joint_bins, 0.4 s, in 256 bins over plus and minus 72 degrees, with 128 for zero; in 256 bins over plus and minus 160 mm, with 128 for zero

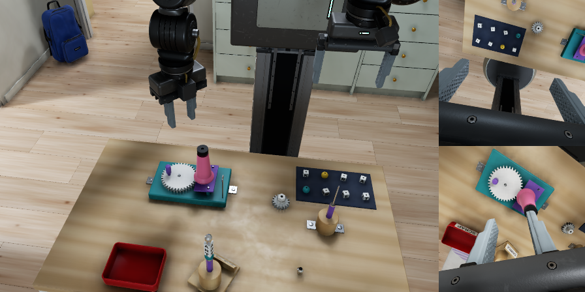R joints 127 33 -125 121 -64 20 130, 459 -252 1016, 0 -1 -100, -67 74 0, 40. L joints 151 3 -137 110 -31 46 -164, 450 84 1140, 0 0 -100, 0 -100 0, 110. Torso joints 713. Base. Camera 1091 -86 1554, -71 -9 -70, -12 99 0

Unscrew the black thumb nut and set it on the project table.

119 120 131 127 131 121 136 92 128 128 128 128 128 128 128 255 128 128 128 128
